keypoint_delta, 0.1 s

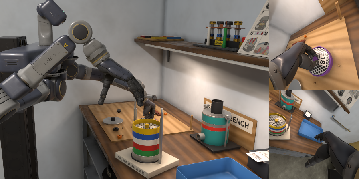R -41 234 807, 0 100 0, 100 0 9, 96, tips 15 -12 123, 21 106 124, 4 106 125, -13 107 122, -28 104 102. L 88 532 1470, -5 100 5, -64 1 -77, 12, tips 15 -34 124, 21 -61 125, 3 -60 124, -13 -56 121, -27 -58 109. Base. Camera 589, 0 24 97, 100 -2 0

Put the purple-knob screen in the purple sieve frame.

R500500500501500499501500499t500500500 L496508503517501502503501484t502486495i500511496m500505498l500499500 B500500500
